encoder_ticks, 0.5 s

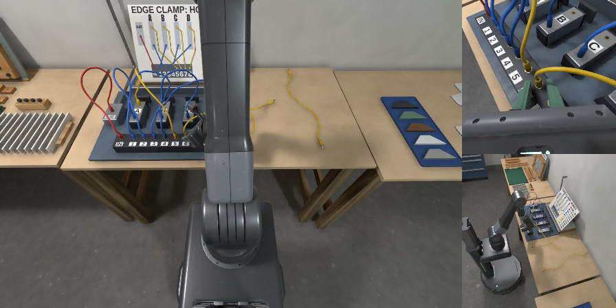R joints -3 41 115 98 38 -147, 424 161 889, 36 63 -69, 87 -50 0, 26. Torso joints 483. Base. Head 0 55. Camera -96 0 1514, 57 0 -82, 0 -100 0
2019,2516,3362,3160,2480,370,26,483,0,0,2048,2047,2674

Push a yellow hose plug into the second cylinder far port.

2051,2342,3375,2830,2466,634,26,483,0,0,2048,2048,2674
